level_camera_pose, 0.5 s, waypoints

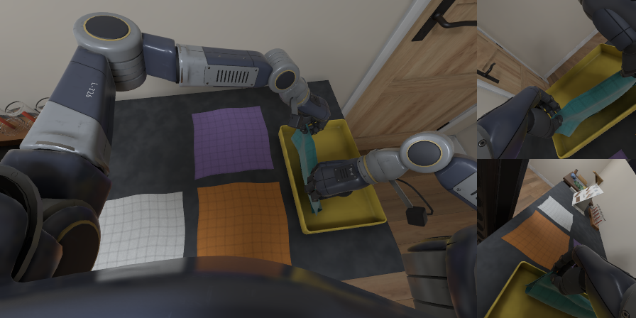R 205 529 150, 0 100 0, -100 0 -4, 0, tips 16 45 122, 21 57 126, 4 55 125, -13 50 122, -28 52 109. L 197 527 346, 0 100 0, -100 0 -4, 0, tips 17 -45 121, 21 -58 125, 4 -60 124, -12 -55 122, -28 -56 109. Base. Head 6 64. Camera 652, 0 90 43, 100 0 0
R551632288500600500400500496000t500500500i500500500m500500500r500500500l500500500 L549632336500600500400500496000t500500500i500500500m500500500r500500500l500500500 B500500500 E500500

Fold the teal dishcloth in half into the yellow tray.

R549635287500600500400500498000t501513494i499488495m500496498 L548634336500600500400500498000t500491496i499510497m500503499r500499500
